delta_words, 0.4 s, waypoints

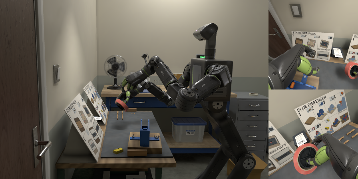R -89 385 1679, -43 65 -62, -74 14 66, 51, tips 15 10 124, 23 75 126, 6 75 125, -10 43 56, -22 42 51. L -27 237 1404, -26 83 50, 88 -1 47, 47, tips 15 -15 124, 24 -77 125, 6 -77 125, -10 -40 66, -21 -39 59. Base. Camera 556, 0 17 99, 100 -2 0

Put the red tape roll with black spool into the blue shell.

R right 11 up 41 near 99 tipnear 15 cw 3 tipleft 20 close 15t503523497i498483496m500494499r500499500l500500500 L right 1 away 2 tipaway 0 open 1t500500500i500499500m500499500r500500501l500500501
